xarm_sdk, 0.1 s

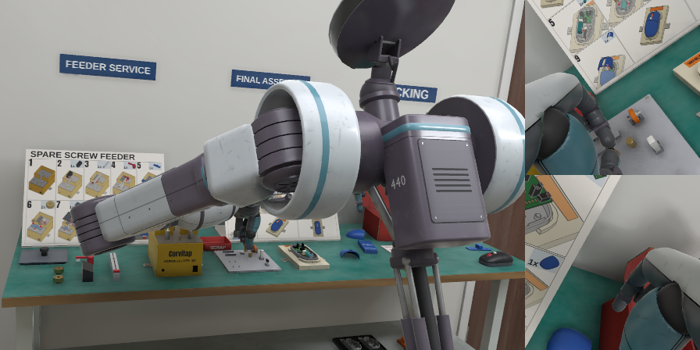R 868 -479 123, -10 -18 -98, 86 -50 0, 40, tips 21 16 153, 21 100 155, 9 54 93. L 682 26 43, 1 -1 -100, -100 8 -1, 0, tips 24 -45 133, 27 -70 135, 9 -54 85. Base. Camera -741 604 563, 90 -39 -19, -38 -92 9
right.set_servo_cartesian([867.5, -478.7, 122.6, 179.9, 11.7, 59.7])
right.set_gripper_position(288)
right.move_thumb(21.2, 16.1, 152.9)
right.move_index(21.4, 99.9, 154.5)
right.move_middle(8.9, 53.9, 92.8)
left.set_servo_cartesian([681.7, 25.8, 42.9, -179.3, -0.3, -94.8])
left.set_gripper_position(0)
left.move_thumb(24.3, -44.7, 133.4)
left.move_index(27.3, -70.3, 135.2)
left.move_middle(8.9, -54.2, 85.1)
base.move(0.0, 0.0, 0.0)

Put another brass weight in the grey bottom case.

right.set_servo_cartesian([867.5, -479.0, 122.2, 179.9, 11.7, 59.7])
right.set_gripper_position(290)
right.move_thumb(21.3, 16.7, 152.9)
right.move_index(21.2, 99.2, 154.5)
right.move_middle(8.8, 54.0, 92.1)
left.set_servo_cartesian([674.4, -18.7, 58.8, -179.4, -0.2, -88.1])
left.move_thumb(25.2, -51.1, 130.3)
left.move_index(28.2, -64.8, 132.2)
left.move_middle(8.9, -54.2, 82.4)
base.move(0.1, -0.1, 0.0)
